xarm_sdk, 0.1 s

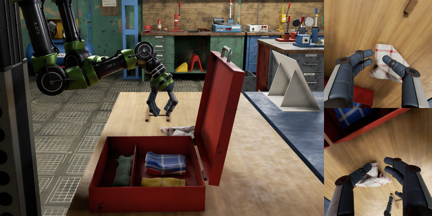R 524 -120 140, 0 1 -100, -96 28 0, 28, tips 0 -23 145, 12 22 147, -12 22 147. L 522 73 104, 0 0 -100, 93 37 0, 21, tips 0 19 144, 12 -20 146, -12 -19 145. Base. Camera 527 -1522 545, 0 96 -27, 100 0 0
right.set_servo_cartesian([523.8, -119.6, 140.0, 180.0, 0.8, -106.4])
right.set_gripper_position(188)
right.move_thumb(0.0, -22.9, 145.3)
right.move_index(11.5, 22.0, 147.0)
right.move_middle(-11.5, 22.1, 146.7)
left.set_servo_cartesian([522.3, 72.5, 103.9, -179.7, -0.1, 111.4])
left.set_gripper_position(143)
left.move_thumb(0.0, 18.9, 143.7)
left.move_index(11.5, -19.5, 145.6)
left.move_middle(-11.5, -19.5, 145.3)
base.move(0.0, 0.0, 0.0)

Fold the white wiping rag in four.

right.set_servo_cartesian([532.1, -123.6, 126.2, 180.1, 6.0, -110.2])
right.set_gripper_position(200)
right.move_thumb(0.0, -24.0, 145.6)
right.move_index(11.5, 23.2, 146.2)
right.move_middle(-11.5, 22.7, 147.0)
left.set_servo_cartesian([528.8, 57.8, 69.7, -180.1, 0.2, 114.2])
left.set_gripper_position(201)
left.move_thumb(0.0, 24.1, 145.7)
left.move_index(11.5, -22.5, 146.6)
left.move_middle(-11.5, -23.2, 146.5)
base.move(0.0, 0.1, 0.0)
